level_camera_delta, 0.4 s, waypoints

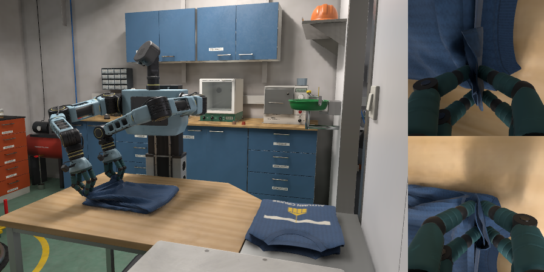R -469 432 1316, 29 95 -10, -90 31 30, 0, tips 18 -6 132, 19 10 131, -19 17 129, -19 0 129. L -396 436 1518, 29 95 -10, -90 31 30, 0, tips 19 7 129, 19 -9 130, -19 -3 131, -19 14 130. Base. Camera 493, 0 16 99, 100 0 0

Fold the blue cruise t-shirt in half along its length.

R497511505499500497500t500519490i500473485m500479491r500519487 L495509503500500497499t500486493i500522488m500523485r500477489 B500500500
